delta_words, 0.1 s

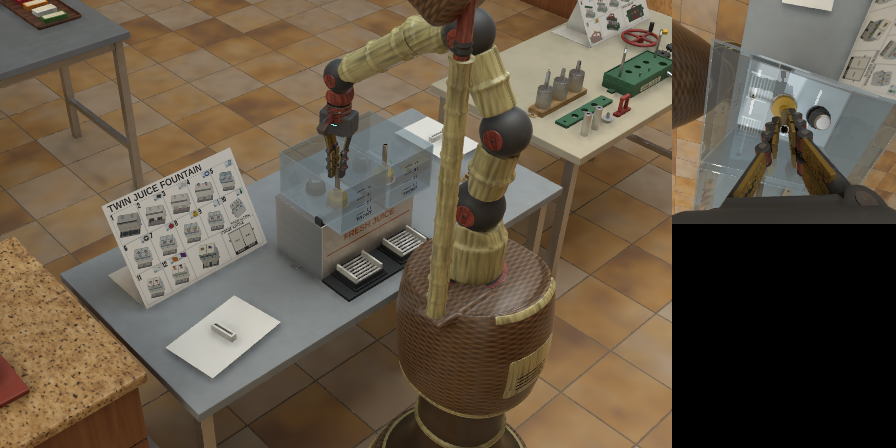R 17 1298 1940, -1 100 0, -88 -1 47, 11. Base. Camera 1616, 1 61 79, 100 -1 0

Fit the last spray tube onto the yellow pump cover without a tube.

R down 5 close 4
